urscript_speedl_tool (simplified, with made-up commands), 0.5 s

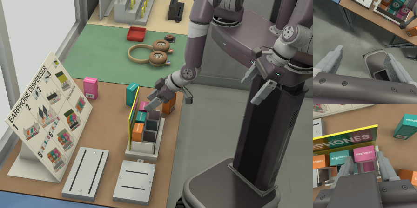R 23 1005 1249, -62 78 9, 15 0 99, 56. L 344 794 1069, -43 90 -6, -14 0 99, 94. Base. Camera 1958, 3 63 78, 100 -5 0

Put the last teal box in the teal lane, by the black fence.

right: speedl(in_tool([0.047, 0.027, -0.051, 0.33, 0.02, -0.40]), a=5)
right: rq_move(104)
left: speedl(in_tool([-0.001, 0.000, 0.000, 0.00, 0.00, 0.00]), a=5)
left: rq_move(0)
set_base([0.000, 0.000, 0.000])
